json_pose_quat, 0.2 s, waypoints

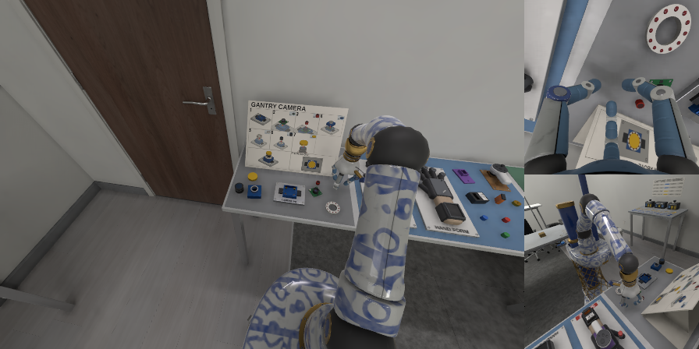R 606 -77 47, 0 0 -100, -2 100 0, 36, tips 0 -26 147, 23 13 146, -23 13 147. Base. Camera 17 163 727, 65 10 -76, 15 -99 0
{"arm": {"position": [0.606, -0.077, 0.047], "rotation": [0.002, -0.009, 1.000, 0.000], "gripper": 0.036, "thumb": [0.000, -0.026, 0.147], "index": [0.023, 0.013, 0.146], "middle": [-0.023, 0.013, 0.147]}, "base": [0.000, 0.000, 0.000]}

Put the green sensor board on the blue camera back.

{"arm": {"position": [0.604, -0.073, 0.047], "rotation": [0.002, -0.015, 1.000, 0.000], "index": [0.023, 0.013, 0.147]}}
